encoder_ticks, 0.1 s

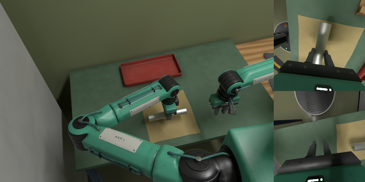R joints 84 18 -95 117 -98 87 -83, 417 12 95, -1 -1 -100, -5 100 0, 23. L joints 72 56 -86 123 76 -87 -20, 466 238 64, -1 -1 -100, 100 5 -1, 32. Torso joints 671. Base. Camera -129 402 1050, 61 -3 -79, -14 -99 -7
3002,2255,972,3380,933,3039,1100,23,2873,2684,1073,3446,2918,1064,1820,32,671,0,0,2048

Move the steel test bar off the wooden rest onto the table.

2990,2253,959,3384,914,3030,1107,23,2872,2661,1063,3463,2907,1062,1858,0,674,0,0,2048
